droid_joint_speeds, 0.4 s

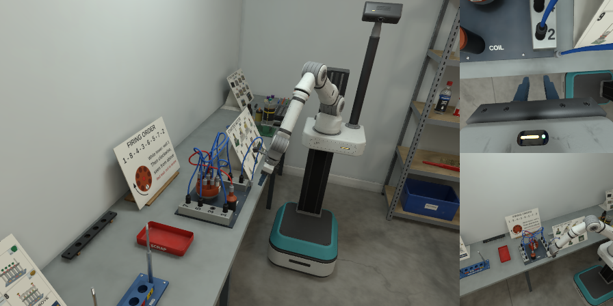R joints 21 51 94 -28 35 91, 594 -266 891, -4 -28 -96, -100 -2 5, 29. Torso joints 589. Base. Camera 1935 -61 1716, -86 -24 -45, -30 95 6

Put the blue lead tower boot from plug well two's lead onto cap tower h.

[0.19, -0.34, 0.89, 0.12, -1.33, -0.81, 0.73, 0.000, 0.000, 0.000, 0.000]
